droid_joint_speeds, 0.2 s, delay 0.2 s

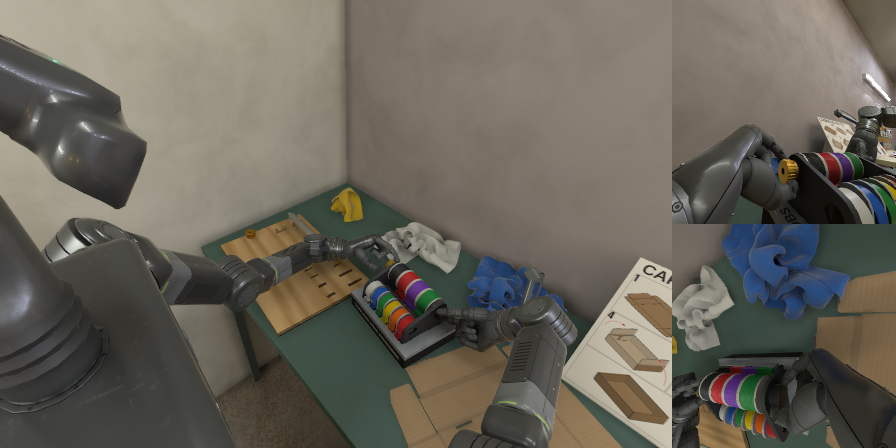R joints 54 3 -31 39 68 -80 65, 563 23 96, -39 89 -26, 45 -6 -89, 16, tips 14 24 124, 16 65 125, 7 45 63, -10 42 56, -22 41 51. L joints 35 18 4 36 116 -73 -71, 585 219 99, 22 -91 -36, -72 10 -69, 16, tips 15 -25 124, 16 -67 125, 7 -45 63, -10 -41 56, -21 -40 52. Torso joints 379. Base. Camera 71 -235 741, 48 64 -60, 79 -61 -3

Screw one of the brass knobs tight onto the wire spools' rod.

[0.00, 0.00, 0.00, -0.01, 0.00, 0.00, -0.01, 0.98, 0.000, 0.000, 0.000, 0.000, 0.000, 0.000, 0.000, 0.000, 0.000, 0.000, 0.000, 0.000, 0.000, 0.000, 0.000, 0.00, 0.00, 0.00, -0.01, 0.00, -0.01, 0.00, 0.99, 0.000, 0.000, 0.000, 0.000, 0.000, 0.000, 0.000, 0.000, 0.000, 0.000, 0.000, 0.000, 0.000, 0.000, 0.000, 0.000, 0.000, 0.000, 0.00]
